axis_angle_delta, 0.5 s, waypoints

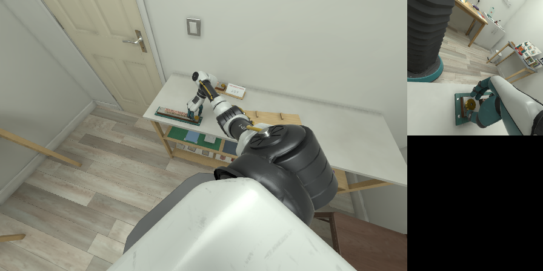R 474 -387 46, 1 0 -100, 8 100 0, 30, tips 14 25 124, 24 69 126, 7 69 125, -10 40 66, -21 39 59. Base. Head -43 58. Camera 46 -51 708, 38 -35 -85, -68 -73 0

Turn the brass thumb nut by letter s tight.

position: -0.1 0.0 -0.1; rotation: 0.01 0.06 -1.00 3.6; gripper: 2.6; thumb: 0.1 0.3 0.0; index: 0.0 -0.4 0.0; middle: 0.0 -0.2 0.0; ring: 0.0 0.0 0.0; little: 0.0 0.0 0.0
base: 0.0 0.0 0.0
